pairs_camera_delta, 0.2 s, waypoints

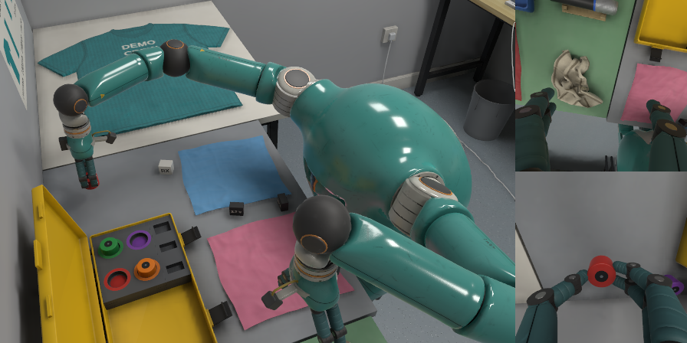R -435 12 1179, -8 73 68, 34 66 -67, 31, tips 0 -25 145, 12 24 146, -12 22 146. L 80 233 731, 0 72 70, -48 -61 63, 126, tips 0 75 145, 12 -74 147, -12 -74 147. Base. Camera 1689, 0 -72 -70

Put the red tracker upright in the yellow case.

R: position x=+21 y=+17 z=-29 rotation rx=+0.0 ry=+0.1 rz=-0.1 grip=-15 thumb thumb_x=+0 thumb_y=+14 thumb_z=-5 index index_x=+0 index_y=-12 index_z=-3 middle middle_x=+0 middle_y=-12 middle_z=-4 | L: position x=+0 y=+0 z=+0 | base forward=+0 left=+0 turn_left=+0.0
